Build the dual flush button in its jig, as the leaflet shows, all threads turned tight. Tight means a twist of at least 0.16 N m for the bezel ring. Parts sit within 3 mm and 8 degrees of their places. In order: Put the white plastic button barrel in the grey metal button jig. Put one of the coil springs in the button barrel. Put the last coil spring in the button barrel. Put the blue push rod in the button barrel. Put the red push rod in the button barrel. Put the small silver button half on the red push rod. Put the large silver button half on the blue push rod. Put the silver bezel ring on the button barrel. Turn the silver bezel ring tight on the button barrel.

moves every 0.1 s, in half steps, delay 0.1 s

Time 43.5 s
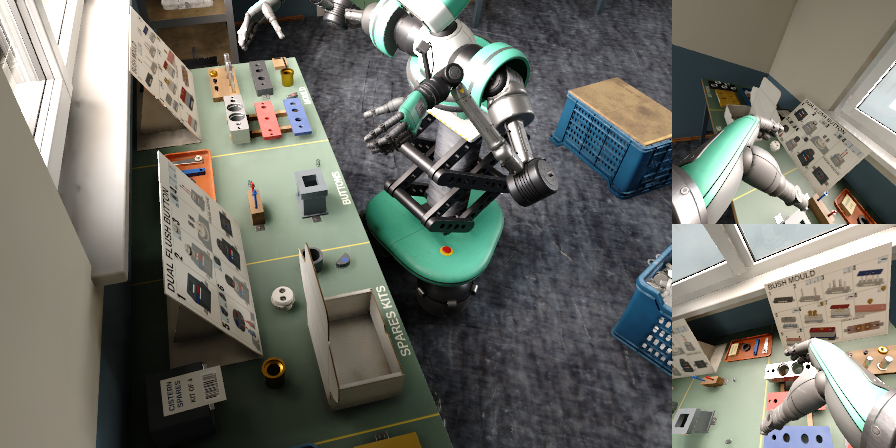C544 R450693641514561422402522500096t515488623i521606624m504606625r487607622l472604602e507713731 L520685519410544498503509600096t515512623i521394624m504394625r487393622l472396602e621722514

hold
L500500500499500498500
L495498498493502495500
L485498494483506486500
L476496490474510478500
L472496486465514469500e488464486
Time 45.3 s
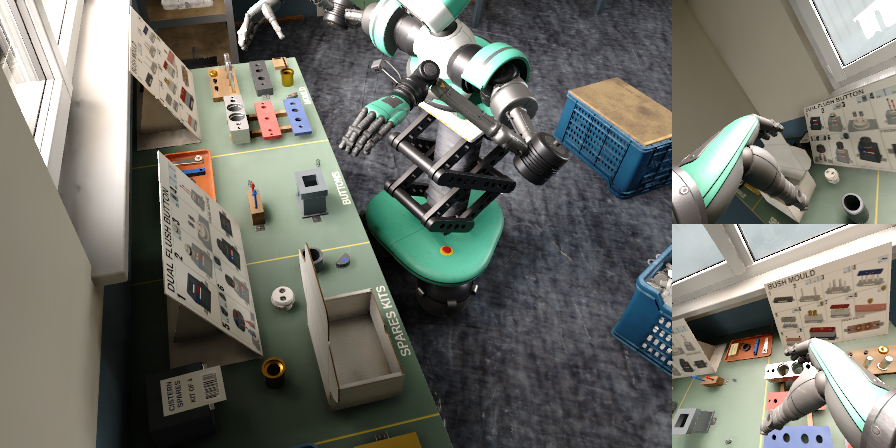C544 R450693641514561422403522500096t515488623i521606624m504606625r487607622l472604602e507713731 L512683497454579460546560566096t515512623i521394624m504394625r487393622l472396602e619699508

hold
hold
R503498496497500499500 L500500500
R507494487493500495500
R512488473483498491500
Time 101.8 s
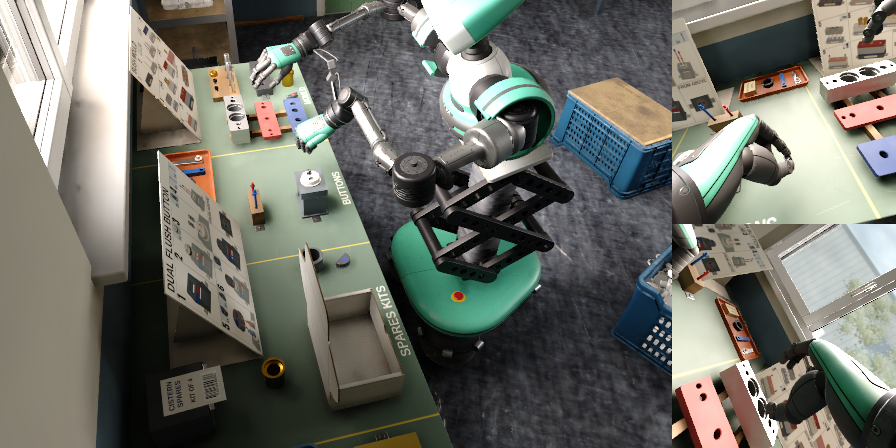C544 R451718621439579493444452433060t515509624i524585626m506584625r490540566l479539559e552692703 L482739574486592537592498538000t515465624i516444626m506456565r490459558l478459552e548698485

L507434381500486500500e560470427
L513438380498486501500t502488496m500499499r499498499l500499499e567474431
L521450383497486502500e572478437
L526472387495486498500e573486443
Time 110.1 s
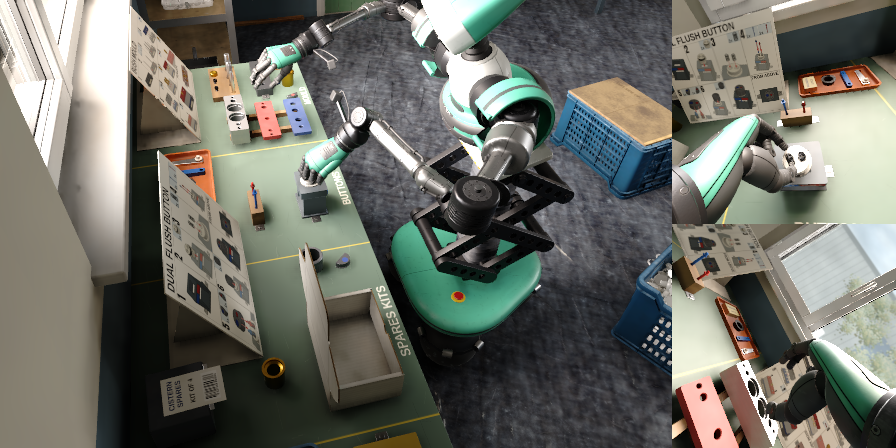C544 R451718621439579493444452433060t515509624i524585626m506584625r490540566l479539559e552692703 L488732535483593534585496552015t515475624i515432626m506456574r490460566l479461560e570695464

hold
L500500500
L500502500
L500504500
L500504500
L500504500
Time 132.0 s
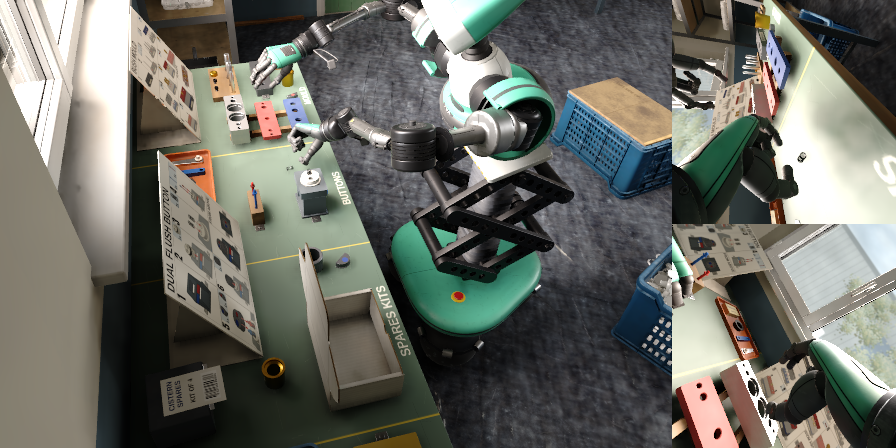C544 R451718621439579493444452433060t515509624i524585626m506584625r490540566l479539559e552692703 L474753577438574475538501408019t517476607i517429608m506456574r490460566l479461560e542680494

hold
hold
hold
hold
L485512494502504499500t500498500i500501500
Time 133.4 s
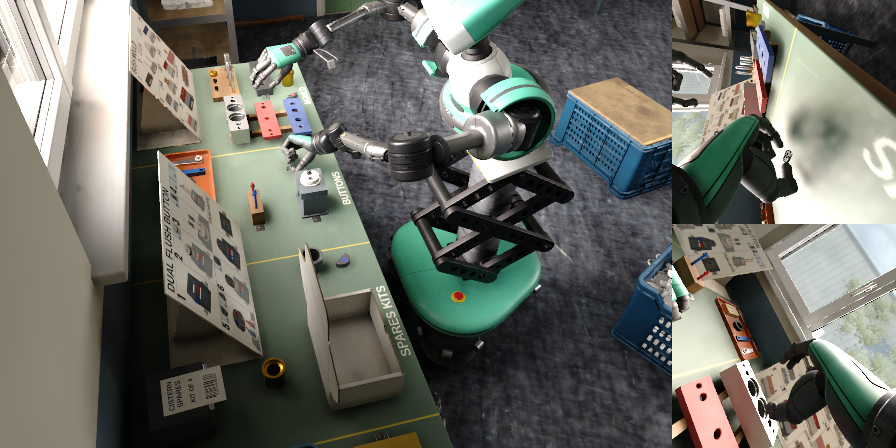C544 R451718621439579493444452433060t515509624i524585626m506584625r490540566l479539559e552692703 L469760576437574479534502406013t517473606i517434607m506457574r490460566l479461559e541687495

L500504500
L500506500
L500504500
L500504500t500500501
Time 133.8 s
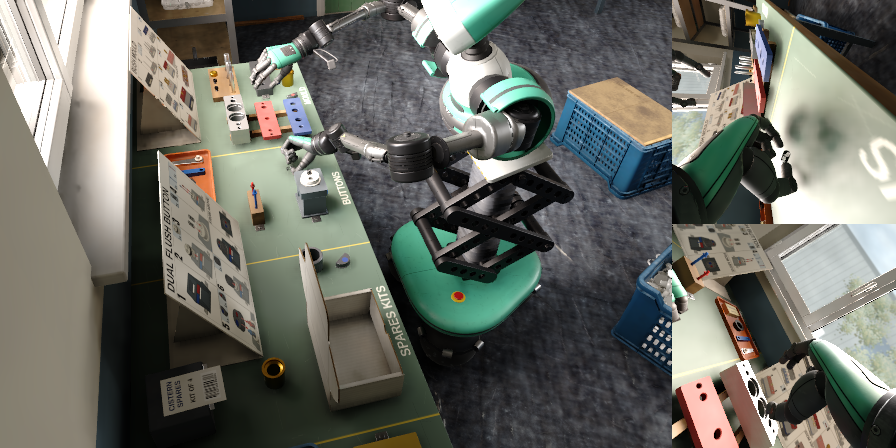C544 R451718621439579493444452433060t515509624i524585626m506584625r490540566l479539559e552692703 L469762576437574479534502406013t517473606i517433607m506457574r490460566l479461560e541688495

L502504499
L502506499
L502508499
L500498500
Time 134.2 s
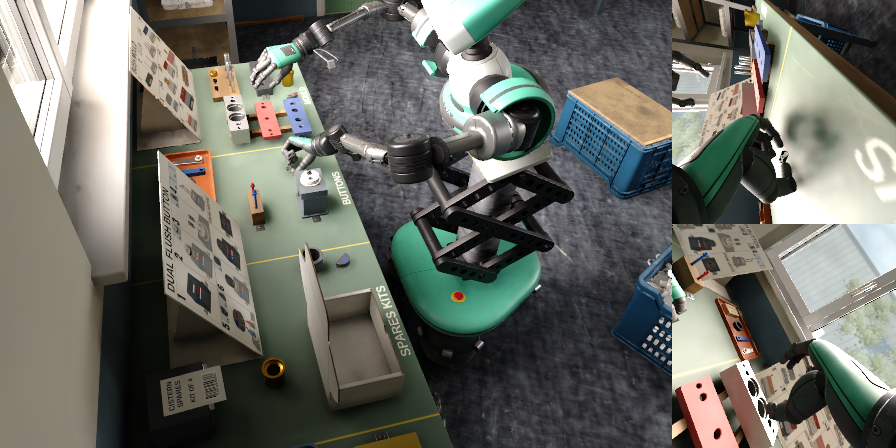C544 R451718621439579493444452433060t515509624i524585626m506584625r490540566l479539559e552692703 L469762576436574479534502406013t516473606i517433607m506457574r490460566l479461560e541688495

Lt502501501i500500501
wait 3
Lt501500500
Lt501497500i500503500
Lt501495500i501505500
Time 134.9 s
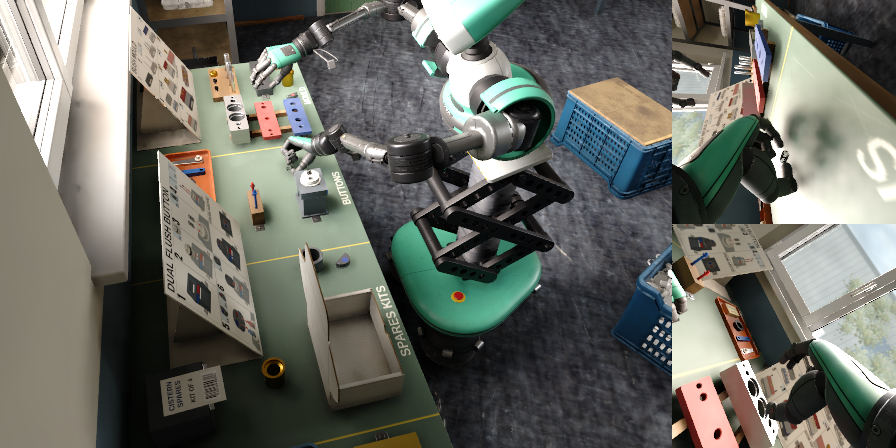C544 R451718621439579493444452433060t515509624i524585626m506584625r490540566l479539559e552692703 L469762576437574479534502406013t517473607i517433608m506457574r490460566l479461560e541688495

Li501506500
Li500506500
Li500505500
Lt500499500i500506500
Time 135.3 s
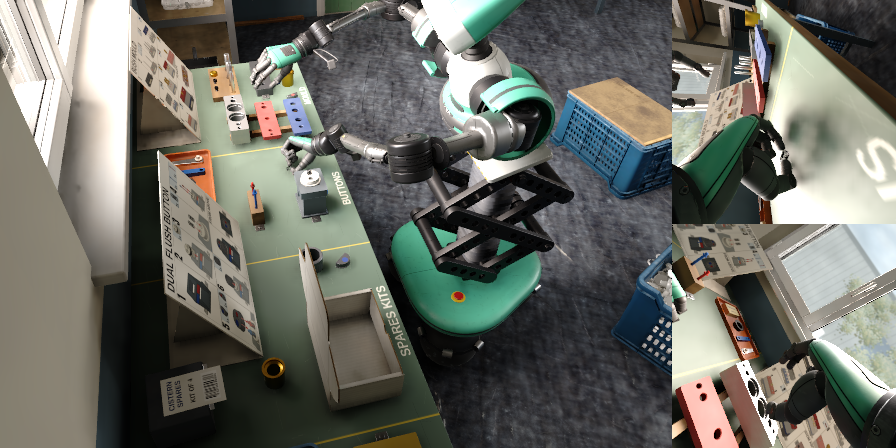C544 R451718621439579493444452433060t515509624i524585626m506584625r490540566l479539559e552692703 L469762576437574479534502406006t517469607i518439608m506457574r490460566l479461560e541688495

L499502498t500498500i501506500
Lt500497500i501506500
Lt500499500i500501500
Lt500498498i500502498m500500499r500500499l500500499
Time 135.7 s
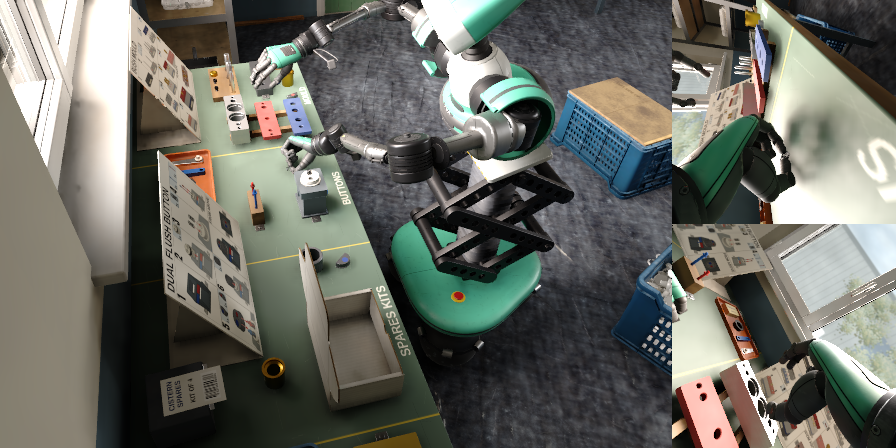C544 R451718621439579493444452433060t515509624i524585626m506584625r490540566l479539559e552692703 L469762576437574479534502406002t517467607i519444609m506457574r490460566l479461560e541688495

L501502497t501496497i501505496m500500497r500500497l500500497
Li501505497l501500497
Lt501496499i501506498m500500497r500500497
Lm500500497r500500497l501499498
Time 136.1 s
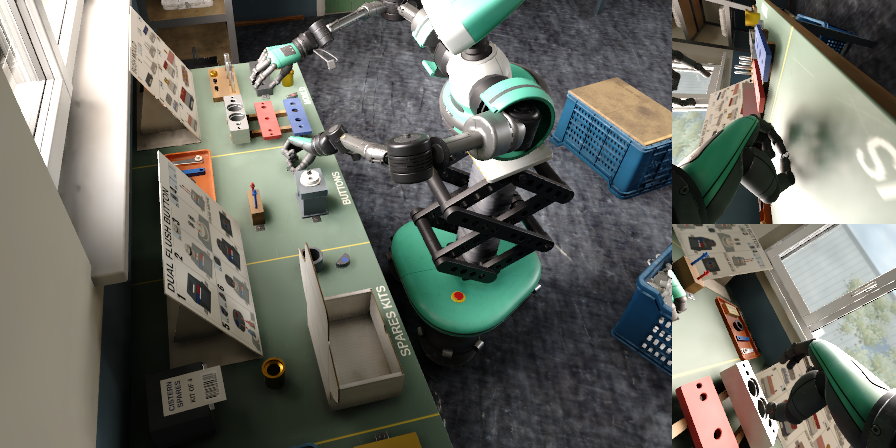C544 R451718621439579493444452433060t515509624i524585626m506584625r490540566l479539559e552692703 L469762576437574479534502406001t518466606i519444608m507457572r490460564l479461557e541688494

L500502500m500500497l501500498
Lt500496498m500500497r500500497l500500498
Lm500500497r500500497l500500498
hold
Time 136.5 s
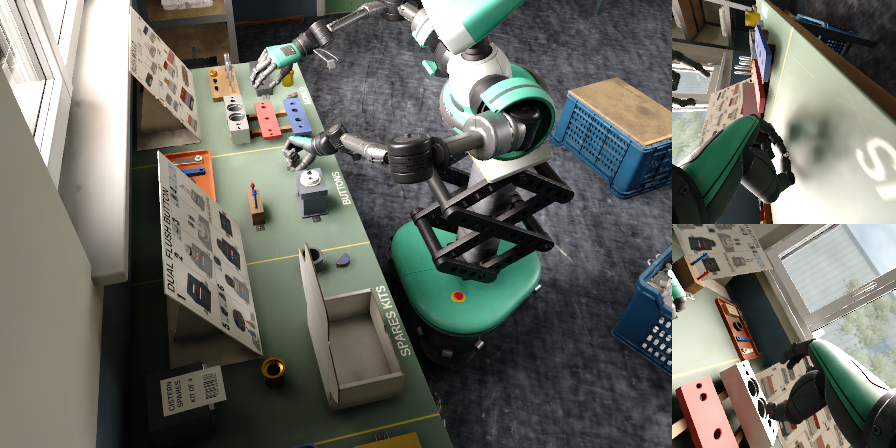C544 R451718621439579493444452433060t515509624i524585626m506584625r490540566l479539559e552692703 L469762576437574479534502406001t518466606i519444608m507457568r490460560l479460555e541688494

Lm500500497r500499497l500499498
L500498500
L500494500
L500486500m500499498r500499499l500499499
L500478500t500498499i501504498r499498500
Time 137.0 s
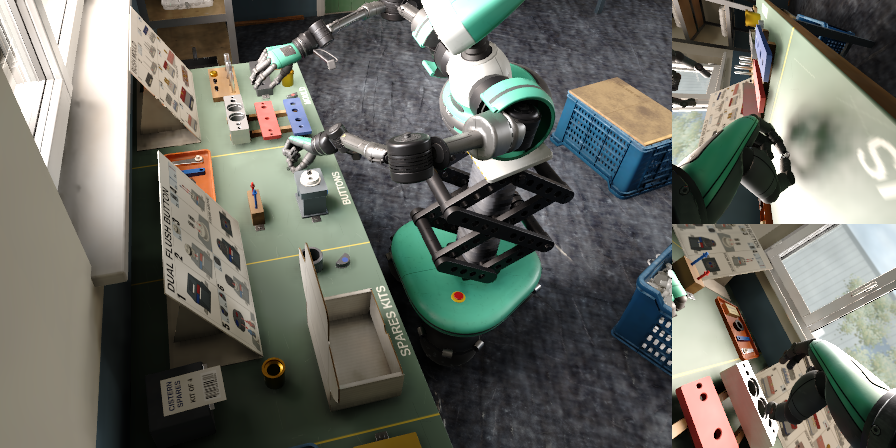C544 R451718621439579493444452433060t515509624i524585626m506584625r490540566l479539559e552692703 L469761576437574479534502406001t518466606i519444609m507456564r490459557l478459552e541687494

L500470500t500499499i501503498m500499501r499499501l500500501
L503458496506498499500m500500503r500500502
L504444491512494498500m500500504r500500502l501501502
L509434475530484492500r500500502l501501502
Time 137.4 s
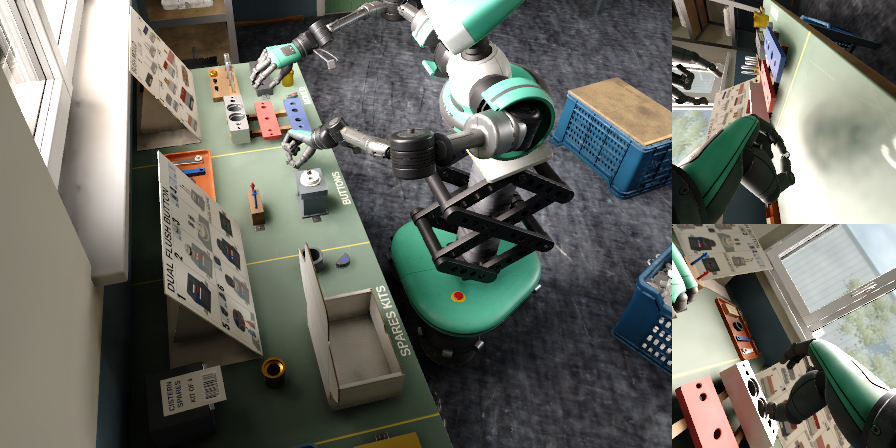C544 R451718621439579493444452433060t515509624i524585626m506584625r490540566l479539559e552692703 L469754575437575480535504406001t518466606i519444608m507456565r490458558l478459553e542684493

L516430459547474490500e546502431
L518432446557468487500
L520432445561466486500
L520436445562464484500t500498499i500504498
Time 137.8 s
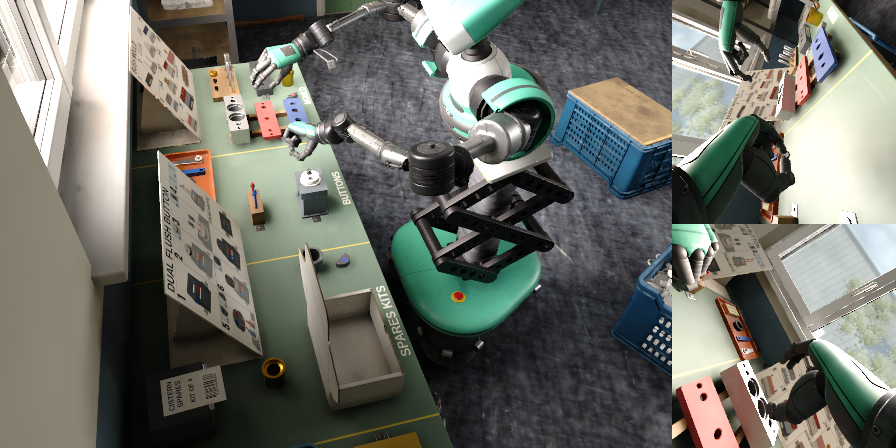C544 R451718621439579493444452433060t515509624i524585626m506584625r490540566l479539559e552693703 L473739566447585498556533424001t518466606i519444608m507456567r490458560l479460554e554685477

L520442445561464482500t500497498m500500499r500500499l500499499
L520450445559464478500i501505497m500500498r500499498l500499498
L520460445557466475500t500496498m500500497e560512460
L518470446555466471500r500499498l500499498
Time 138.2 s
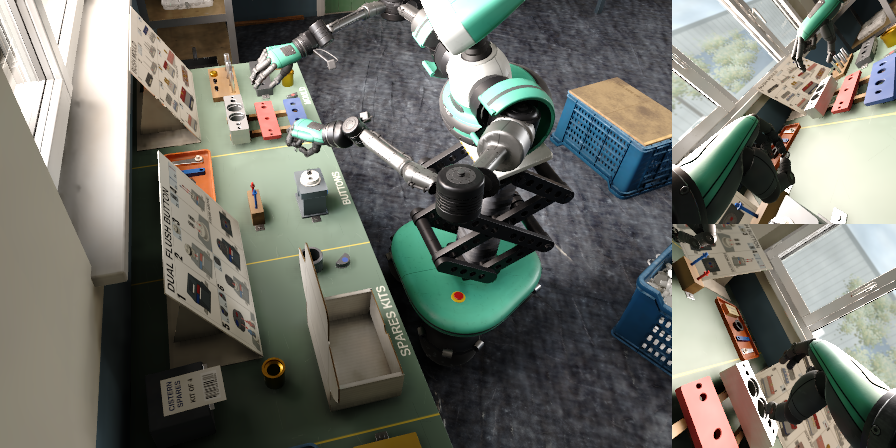C544 R451718621439579493444452433060t515509624i524585626m506584625r490540566l479539559e552693703 L477729558457588519575547454001t518466606i519444608m507456566r490458559l478459553e564690468

L516476447555468467500t500497498m500500498
L516488447553468463500t500498499i500503498m499500500
L517492449552470462500t500499499m500500502r500501501l501501501
L518500451551470460500m500500503r500501502l501501502
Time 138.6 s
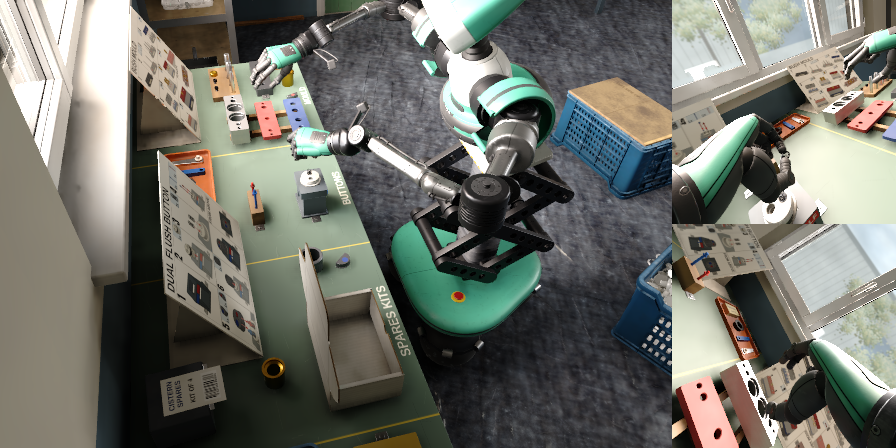C544 R451718621439579493444452433060t515509624i524585626m506584625r490540566l479539559e552692703 L481725548470585544592537490001t518466606i519444608m506456564r490457557l478458552e575691462

L518502451551472460500
L516514452549472461500
L514524455544476464500e537500488
L509540472529484474500
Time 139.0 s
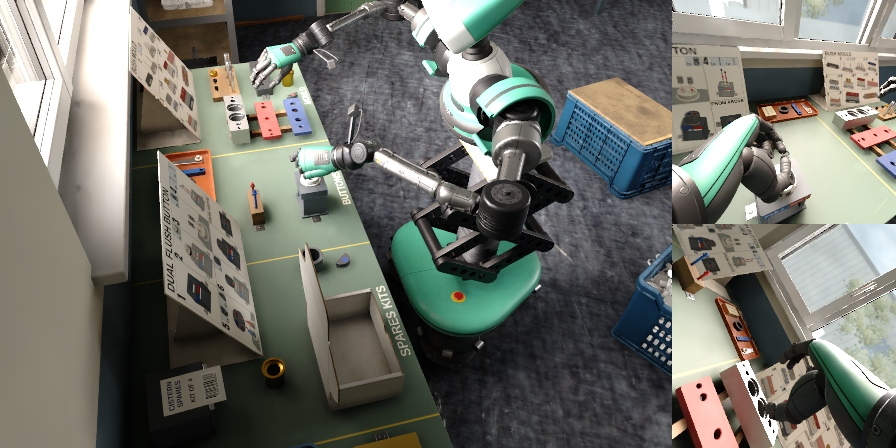C544 R451718621439579493444452433060t515509624i524585626m506584625r490540566l479539559e552692703 L485726539481572567598508519001t518466606i519444608m506456567r490458559l479459554e584692458

L504548486m500500501r500500501l500501501
L501538497503498496500
L500514500
hold
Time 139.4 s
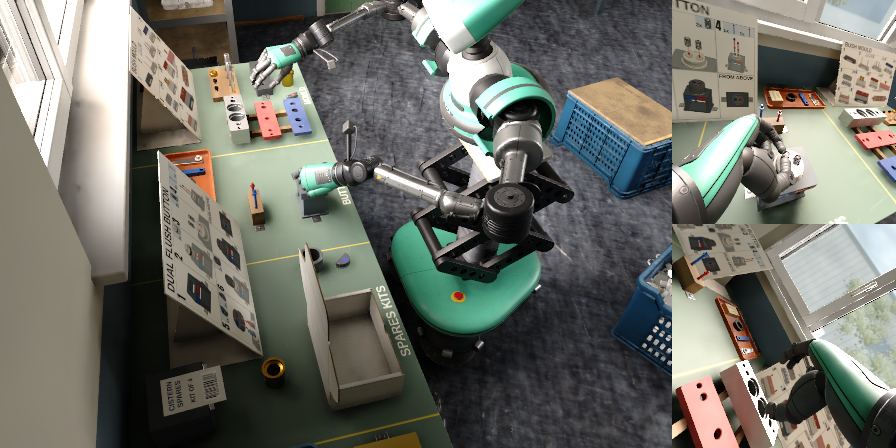C544 R451718621439579493444452433060t515509624i524585626m506584625r490540566l479539559e552692703 L485734536484567573597498524001t518466606i519444608m507456567r490458560l478460554e587694458

hold
hold
hold
L502502503
L504506507
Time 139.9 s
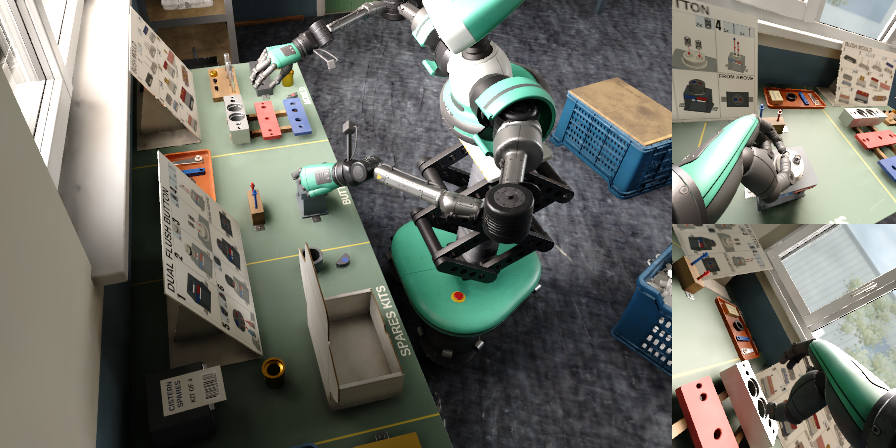C544 R451718621439579493444452433060t515509624i524585626m506584625r490540566l479539559e552692703 L486734536483567573597498524001t518466606i519444608m507456567r490458560l478460555e587694458

hold
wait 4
L500500500
L500504500
L500506500
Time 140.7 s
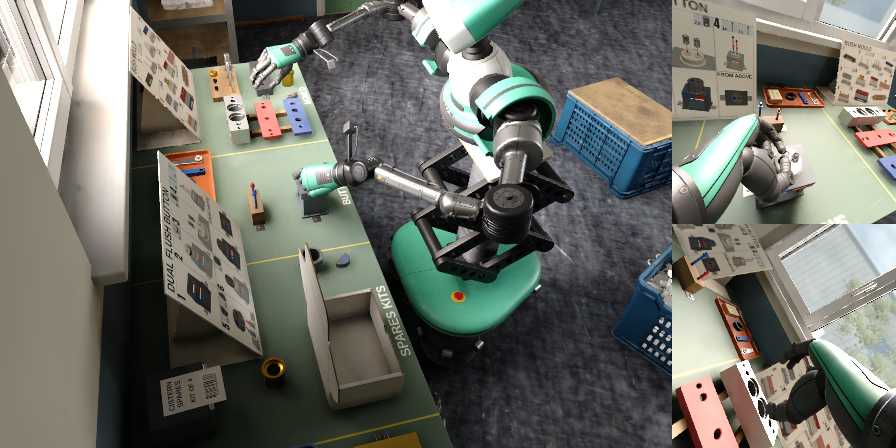C544 R451718621439579493444452433060t515509624i524585626m506584625r490540566l479539559e552692703 L486735537483567573597498524001t518466606i519444608m507456567r490458560l478460555e587694458

L502506499
L502506499
L502506499
L500506500
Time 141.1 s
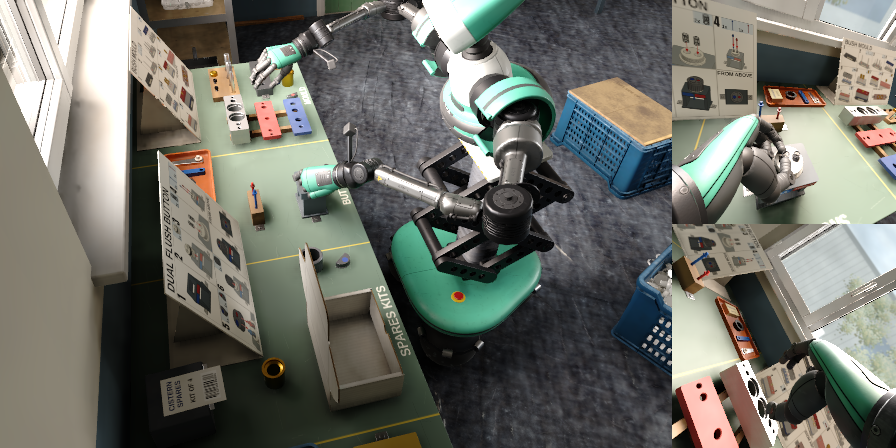C544 R451718621439579493444452433060t515509624i524585626m506584625r490540566l479539559e552692703 L486736537483567573597498524001t518466606i519444608m507456567r490458560l478460555e587695458

L500506500
L500506500
L500504500
L500504500
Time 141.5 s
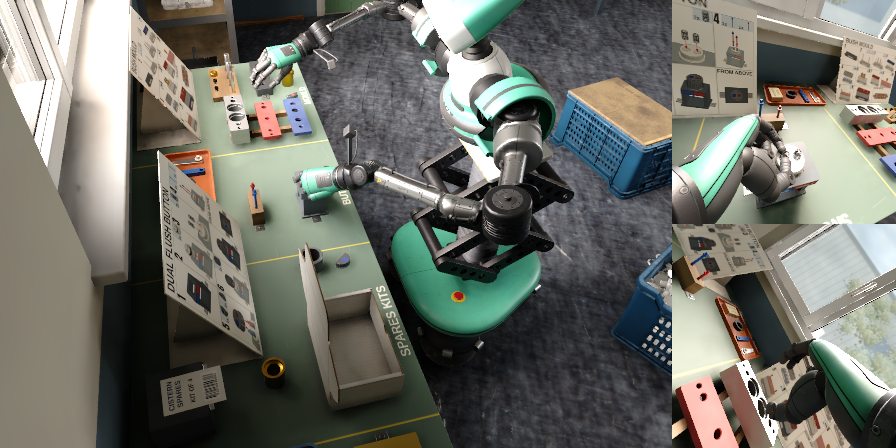C544 R451718621439579493444452433060t515509624i524585626m506584625r490540566l479539559e552692703 L486737537483567573597498524001t518466606i519444608m507456567r490458560l478460555e587695458

L500500500
hold
hold
hold
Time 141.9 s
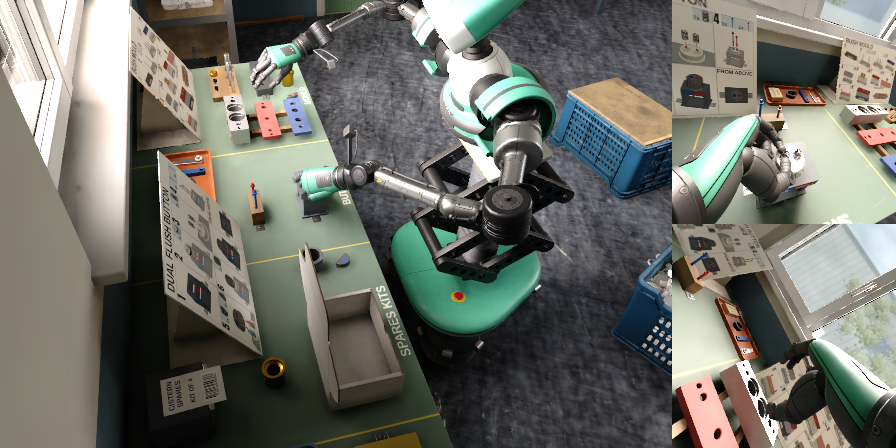C544 R451718621439579493444452433060t515509624i524585626m506584625r490540566l479539559e552692703 L486737537483567573597498524001t518466606i519444608m507456567r490458560l478460555e586695458

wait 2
Li500502499
Lt500499500i500501500
L500498500t500501500i500499500
Lt500502500i500498500
Lt500503500i500497500
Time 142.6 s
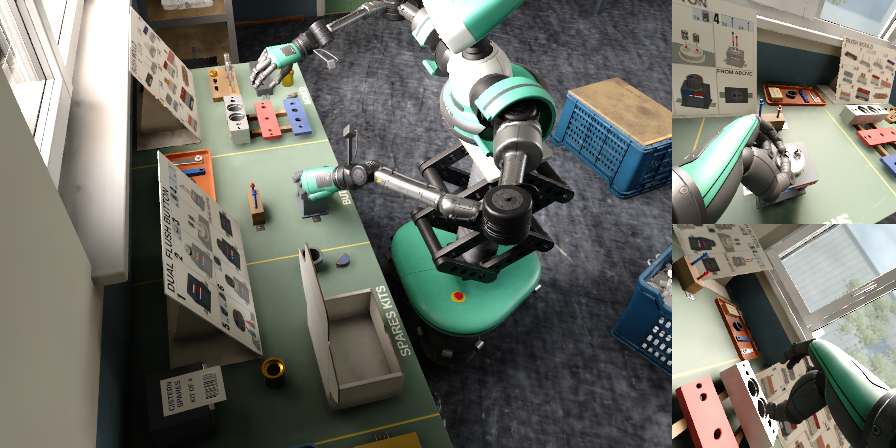C544 R451718621439579493444452433060t515509624i524585626m506584625r490540566l479539559e552692703 L486737537484567572597498524002t518467607i519444608m506456567r490458560l478460555e587695458

Lt500504500i499494500m500500501r500500501l500500501
Lt499508500i498490500m500501503r500500502l500500502
Lt499506500i499491500m500501505l500500503
Lt499503500m500500505r500500502l500500502
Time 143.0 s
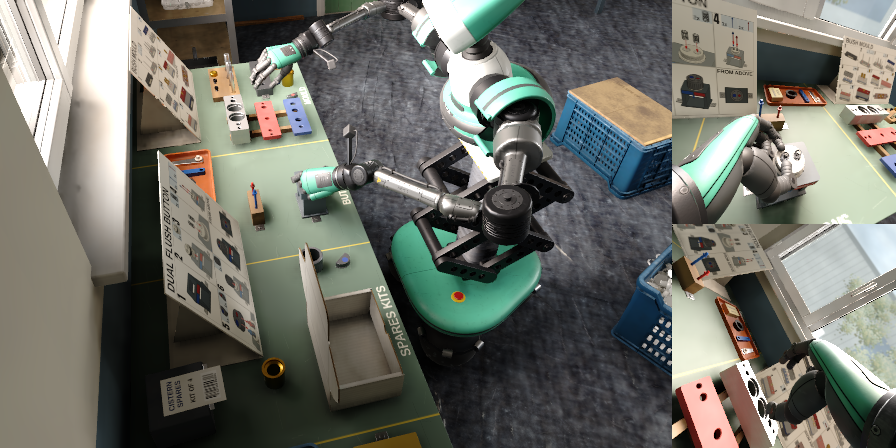C544 R451718621439579493444452433060t515509624i524585626m506584625r490540566l479539559e552692703 L486737537483567573597498524010t518472607i518438608m506456569r490458561l478460555e586695458

Lr500500502l500500502
Lr500500502
Lm500500501r500500502
L502496499l501500501
L502484499r500501501
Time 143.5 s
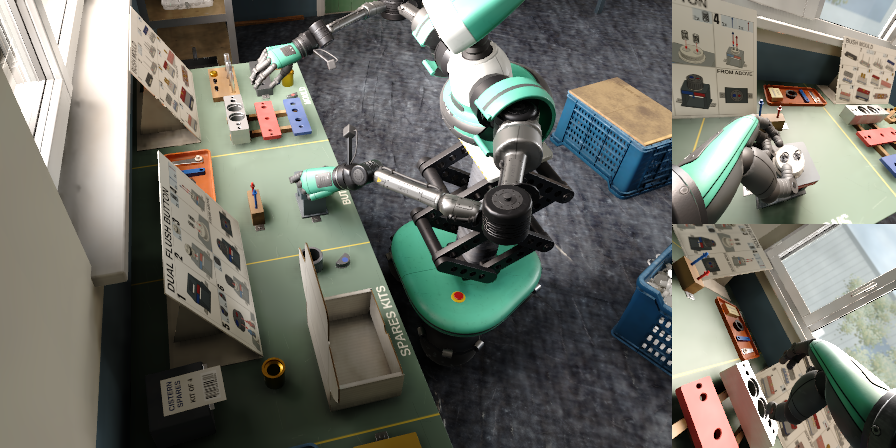C544 R451718621439579493444452433060t515509624i524585626m506584625r490540566l479539559e552692703 L486737537483567573597498524016t517475607i517432608m506456574r490458564l478460558e586695458

L501474502r500501501
L501468502l500501501
L503468501496498500500
L503462498488490495500
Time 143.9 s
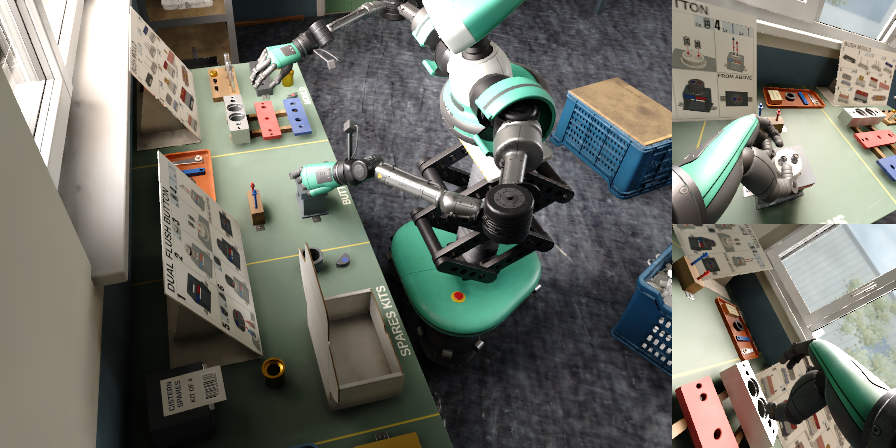C544 R451718621439579493444452433060t515509624i524585626m506584625r490540566l479539559e552692703 L486732537483567572597498524016t517475607i517432608m506456574r490459566l479461560e587694457

L503458498477484492500
L503456496466476489500
L504458495463472487500
L504462495466474489500
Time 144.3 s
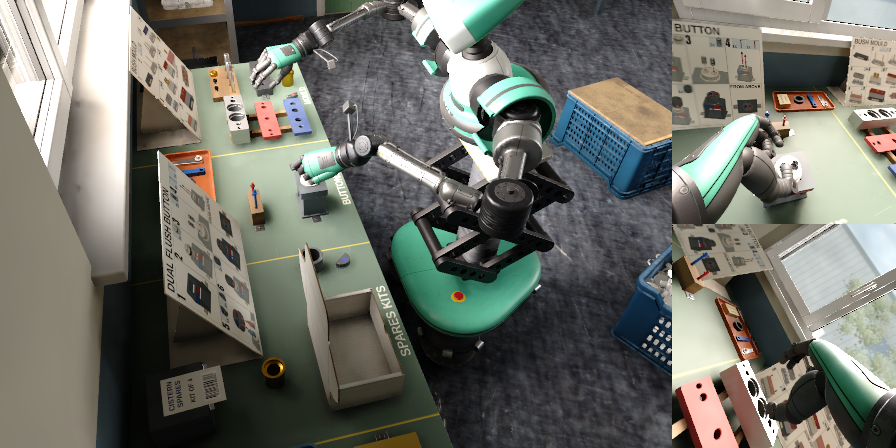C544 R451718621439579494444452433060t515509624i524585626m506584625r490540566l479539559e552692703 L486725535479580557593498537016t517475607i517432608m506456574r490459566l478461560e582689459

L504472495475482491500
hold
L502496499495498498500
L500500500
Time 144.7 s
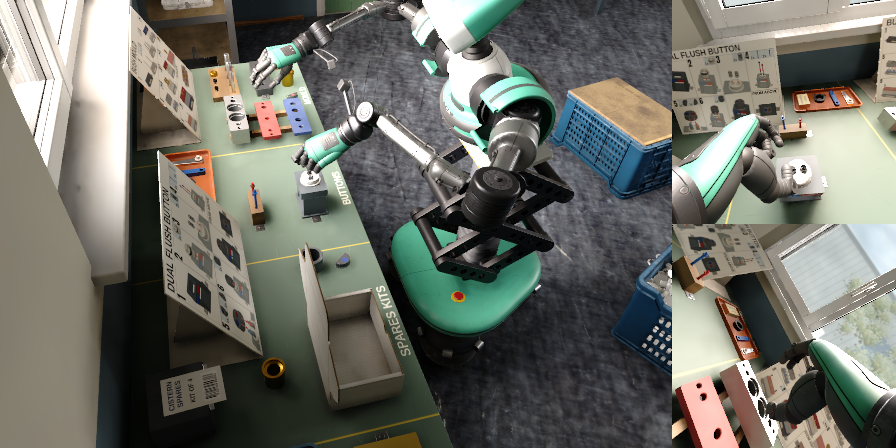C544 R451718621439579493444452433060t515509624i524585626m506584625r490540566l479539559e552692703 L487720534478588542588500547016t517475607i517432608m506456574r490459566l478461560e577686461

Le500492500
hold
hold
hold
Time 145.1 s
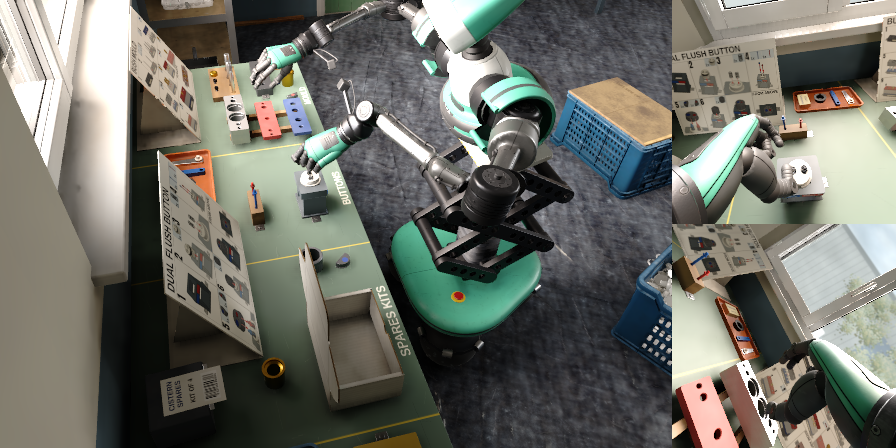C544 R451718621439579493444452433060t515509624i524585626m506584625r490540566l479539559e552692703 L487720534478588541588501547016t517475607i517432608m506456574r490459566l478461560e577685461

Li499499501
Lt501503505i499494507
Lt501515515i497482516
Lt500526517i498470515
Lt499530511i500471507
Lt498523502
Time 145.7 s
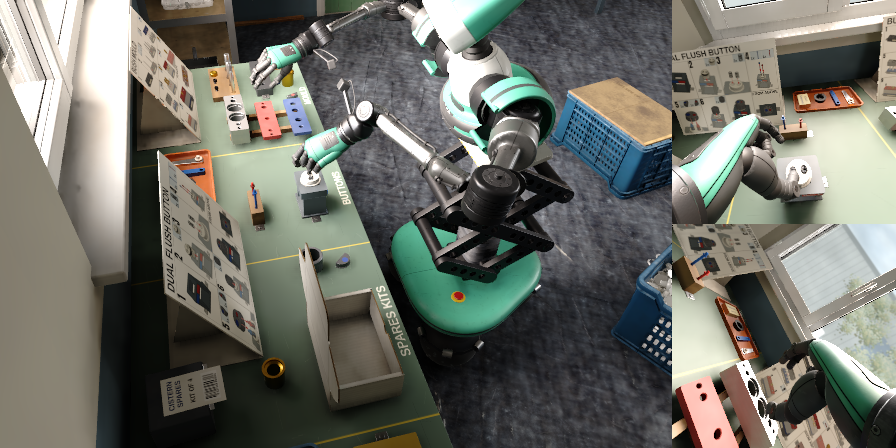C544 R451718621439579493444452433060t515509624i524585626m506584625r490540566l479539559e552692703 L487720534478588542588501547040t518489621i514412624m506456574r490459566l478461560e577685461

Lt498512498
hold
hold
hold
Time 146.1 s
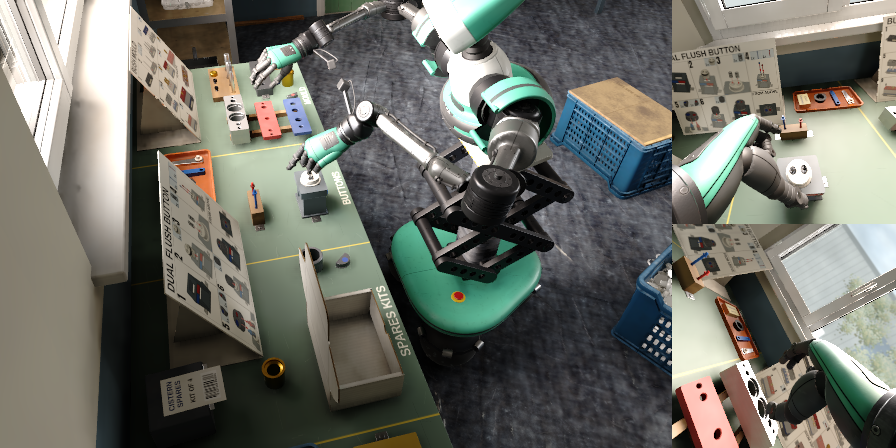C544 R451718621439579493444452433060t515509624i524585626m506584625r490540566l479539559e552692703 L487720534478588542588501547071t515511623i516395624m506456574r490459566l478461560e577685461

Lt500501500
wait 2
L496500497500496500500t500497501
L469498485494484501500t500488502i500506502
L438496471489470501500t500483501i500511501
L410494459487458498500i500512501
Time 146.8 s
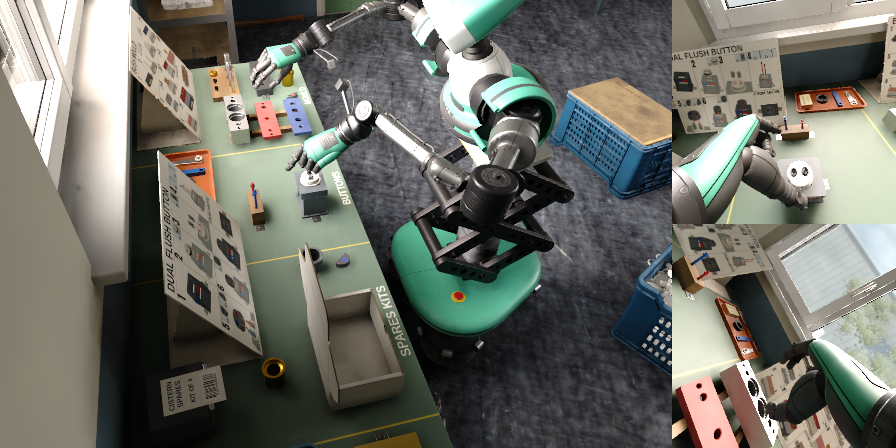C544 R451718621439579493444452433060t515509624i524585626m506584625r490540566l479539559e552692703 L485720533476589539586501550068t515509624i516396624m506456574r490459566l478461560e575685462

L397496452490452494500t500489500i500511500e420482554
L398504454495456491500t500489500i500511500e424486556
L411518460501464490500t500485500i500512500e435496555
L442538478502478492500t500487500i500511500e457510538
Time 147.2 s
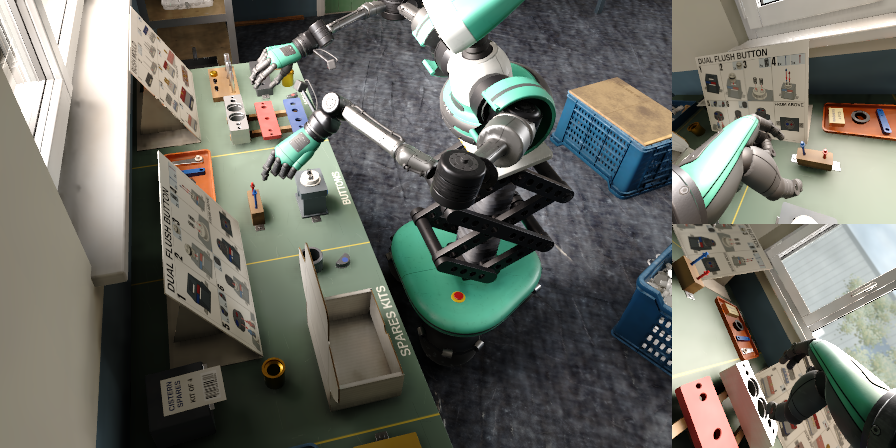C544 R451718621439579493444452433060t515509624i524585626m506584625r490540566l479539559e552692703 L463721522470592524566502575039t515489624i516414626m506456574r490459566l478461560e557683474

L471542493501490497500t500490500i500511500
L494534501t500501500i500505500
L498512501t500494499i500509499m500500499r500500499l501500499
Lt500501500i500503500m499500500r500500501l501500500
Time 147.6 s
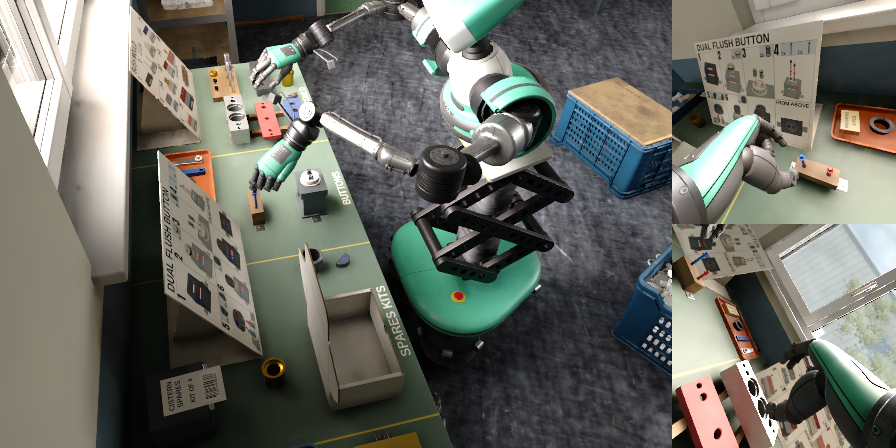C544 R451718621439579493444452433060t515509624i524585626m506584625r490540566l479539559e552692703 L457728521470593523560499580024t515480624i516426626m506456574r490459566l478461560e554685477

Lt500497500i500504500
Lt500494499i500507499r499500500l500499500
Lt501481495i502520494m500500497r500500497l500500498
Lt500498500i500503500m501500500r500501500l500500499
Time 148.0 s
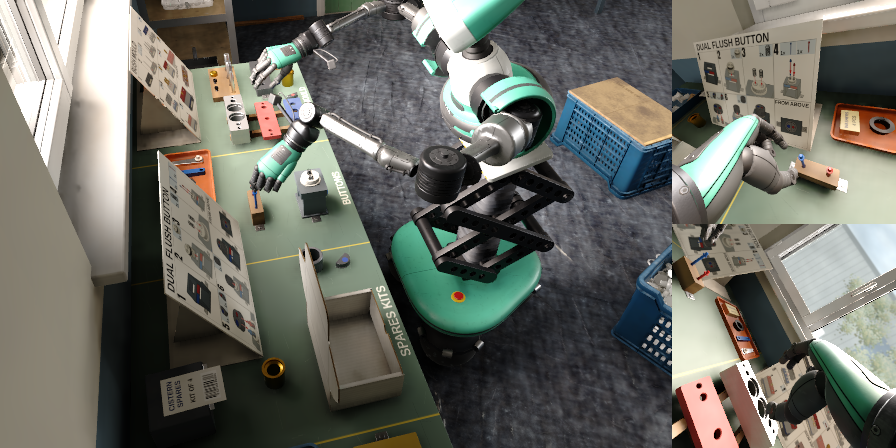C544 R451718621439579493444452433060t515509624i524585626m506584625r490540566l479539559e552692703 L457728521470593523560500580017t515476624i516431625m506456574r490460566l479461560e554685477

Lt500505502i499493502r500500501l500500501
L500500500t499507503i498493503m500500502l500500501
L488508502t500501500i499500500
L477518504t501487497i502514497m500500499r500500498l500500499
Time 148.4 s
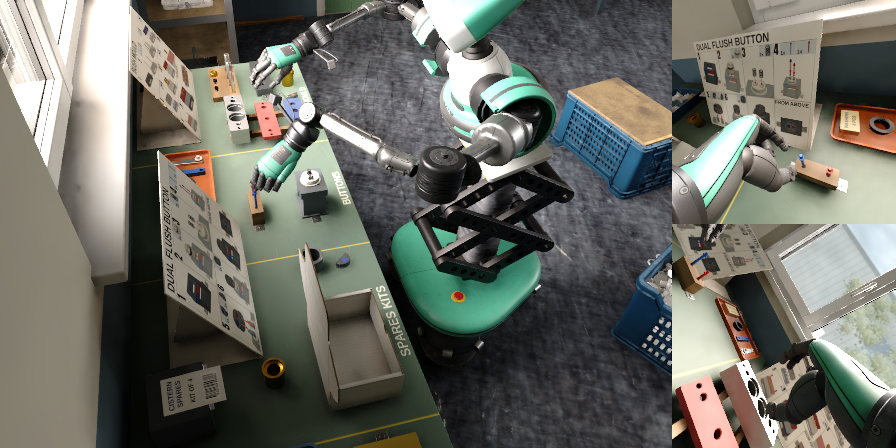C544 R451718621439579493444452433060t515509624i524585626m506584625r490540566l479539559e552692703 L457728521470593523560500580014t515474625i515433626m506456574r490460566l479461560e554685477

L476526507t500496499i500502499m500500501r500501500l501500500
L482524505t500488497i501509497m500500499r500500499l500500499
L490524506t499504502i498495502m500500501r500500501l500500501
L493520504t500498500i500503500m500500499r500499500l500500499
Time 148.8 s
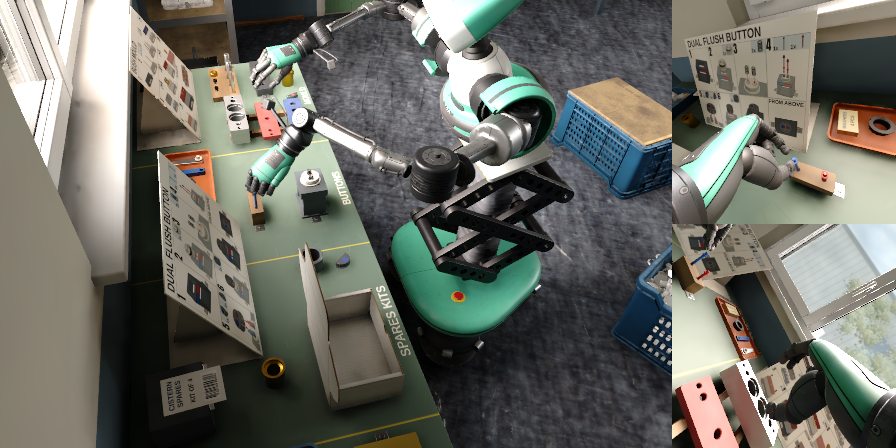C544 R451718621439579493444452433060t515509624i524585626m506584625r490540566l479539559e552692703 L452732522471593523560499580002t515465623i516441624m506456574r490460565l479461559e552687480

L497514502t501492497i502510497m500500497r500499498l500499498
Lt500504501i500497501m500500501r500500501l501500500
hold
Lt499509503i498490503m500500502l500500501
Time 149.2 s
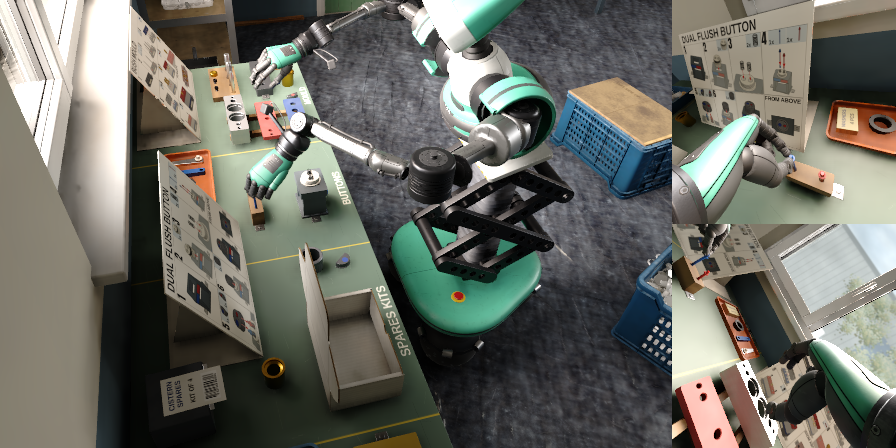C544 R451718621439579493444452433060t515509624i524585626m506584625r490540566l479539559e552692703 L451735522470593523560500580000t515464623i516442624m506457573r490460565l479461558e551688481

Lt500504501i499496501l500500501
Lt500501500i499499500
hold
Lt500501500
Lt500501500i500499500
hold
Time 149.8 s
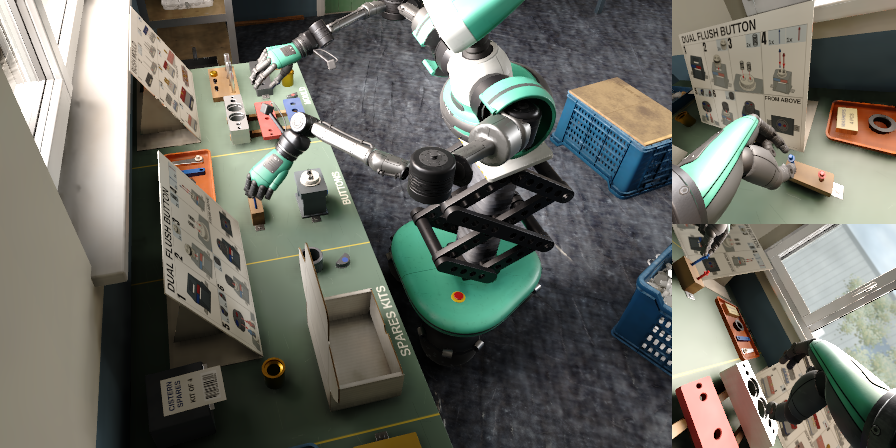C544 R451718621439579493444452433060t515509624i524585626m506584625r490540566l479539559e552692703 L451735523470593523560500580009t515471625i515437626m506456574r490460567l479461560e551688481

hold
L498498501
L495498503
L493498504
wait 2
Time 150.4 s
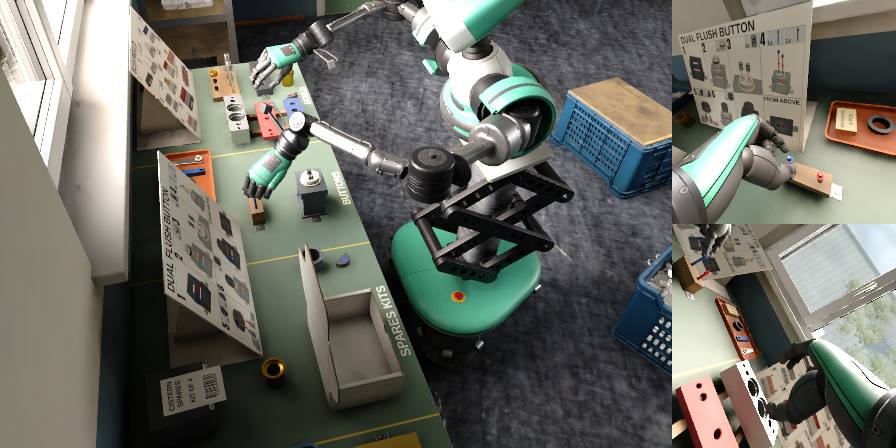C544 R451718621439579493444452433060t515509624i524585626m506584625r490540566l479539559e552692703 L451735523470593523560500580010t515471625i515436626m506456574r490460567l479461560e550688481

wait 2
Lt500496500i500504500
Lt500494500i501506500
Li501507500
Lt500495500i501507500
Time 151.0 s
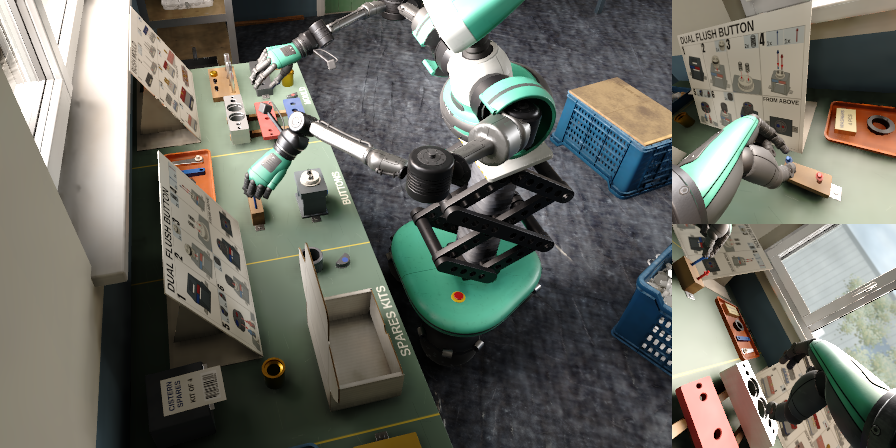C544 R451718621439579493444452433060t515509624i524585626m506584625r490540566l479539559e552692703 L450735523470593523560500580005t515468625i515439626m506456574r490460567l479461560e550688482

Lt500495500i500506500
Lt500495500i501506499
Lt500497499r500500499
Lt501493497i502508497m500500498r500500498l500500499
